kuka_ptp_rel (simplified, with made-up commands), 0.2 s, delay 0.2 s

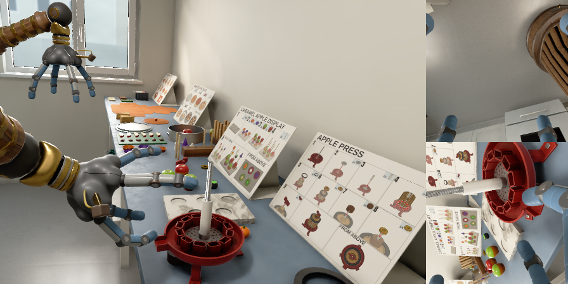R joints 26 92 -133 124 -6 -63 -17, 661 24 154, 76 40 -51, -65 45 -61, 180, tips 0 -142 158, 57 0 179, 0 57 179, -140 0 161. L joints -48 -66 103 139 83 -115 138, 216 601 286, 0 0 -100, 71 -71 0, 195, tips 0 110 179, 110 0 179, 0 -110 179, -110 0 179. Torso joints 450. Base. Camera 751 -554 479, 4 96 -28, 100 -2 9

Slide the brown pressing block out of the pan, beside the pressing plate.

R: PTP_REL {A1 1.60, A2 -2.97, A3 -1.51, A4 -3.23, A5 -5.44, A6 4.85, A7 0.17}
L: PTP_REL {A1 -0.01, A2 0.02, A3 -0.07, A4 -0.11, A5 -0.09, A6 0.03, A7 -0.10}
